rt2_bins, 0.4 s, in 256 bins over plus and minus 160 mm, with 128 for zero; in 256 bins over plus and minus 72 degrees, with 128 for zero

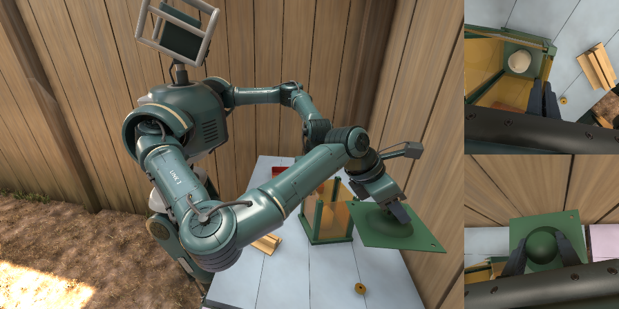R 608 -208 266, 61 12 -78, 19 -98 0, 45. L 449 -40 171, 1 0 -100, -94 -33 -1, 3. Base. Camera 385 -665 614, -27 85 -45, 96 27 -6

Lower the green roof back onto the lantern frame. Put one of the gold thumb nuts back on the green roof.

0 128 128 128 128 128 128 174 127 128 112 128 128 128 255 128 128 128
